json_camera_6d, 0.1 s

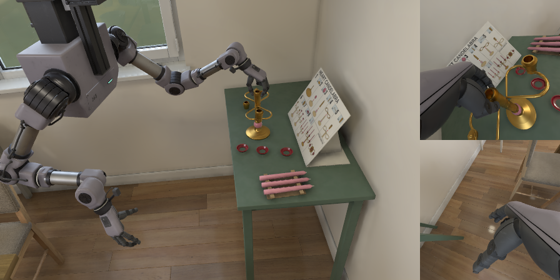R -276 319 1198, 55 27 79, 10 92 -38, 96, tips 15 -12 123, 26 105 124, 5 106 125, -16 106 122, -40 102 103. L 225 -220 1526, 11 77 62, -94 -13 33, 27, tips 17 -24 124, 22 -68 125, 5 -66 125, -11 -40 62, -27 -38 56. Base. Camera 1033, -10 -78 -62
{"right": {"position": [-0.276, 0.319, 1.198], "rotation": [0.826, -0.292, -0.481, 0.101, 0.918, -0.384], "gripper": 0.096, "thumb": [0.015, -0.012, 0.123], "index": [0.026, 0.105, 0.124], "middle": [0.005, 0.106, 0.125], "ring": [-0.016, 0.106, 0.122], "little": [-0.040, 0.102, 0.103]}, "left": {"position": [0.225, -0.220, 1.526], "rotation": [-0.337, 0.618, -0.710, -0.935, -0.134, 0.327], "gripper": 0.027, "thumb": [0.017, -0.024, 0.124], "index": [0.022, -0.068, 0.125], "middle": [0.005, -0.066, 0.125], "ring": [-0.011, -0.040, 0.062], "little": [-0.027, -0.038, 0.056]}, "base": [0.000, 0.000, 0.000]}

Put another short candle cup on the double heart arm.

{"right": {"position": [-0.276, 0.319, 1.197], "rotation": [0.826, -0.293, -0.481, 0.101, 0.917, -0.385], "gripper": 0.096, "thumb": [0.015, -0.012, 0.123], "index": [0.026, 0.105, 0.124], "middle": [0.005, 0.106, 0.125], "ring": [-0.016, 0.106, 0.122], "little": [-0.040, 0.102, 0.103]}, "left": {"position": [0.225, -0.216, 1.529], "rotation": [-0.418, 0.597, -0.684, -0.903, -0.188, 0.387], "gripper": 0.012, "thumb": [0.018, -0.059, 0.111], "index": [0.021, -0.051, 0.120], "middle": [0.005, -0.051, 0.119], "ring": [-0.011, -0.040, 0.059], "little": [-0.027, -0.038, 0.055]}, "base": [0.000, 0.000, 0.000]}
